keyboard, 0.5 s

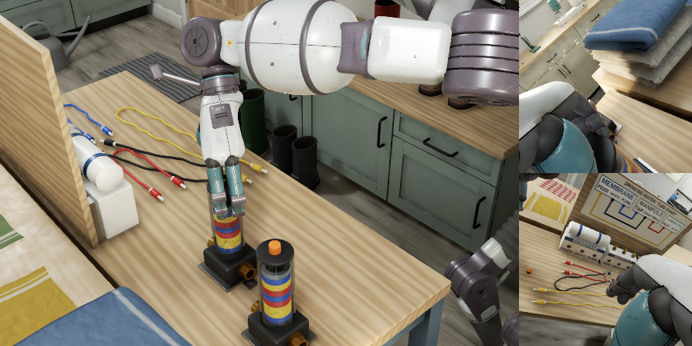R 75 515 1364, 0 100 0, -96 0 -29, 119, tips 21 -14 152, 30 130 154, 6 130 155. L -97 682 883, -2 100 0, -23 -1 97, 61, tips 21 -17 153, 30 -98 154, 5 -98 154. Camera 859, -3 59 81, 100 5 0

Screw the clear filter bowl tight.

L> d2 q28 x1
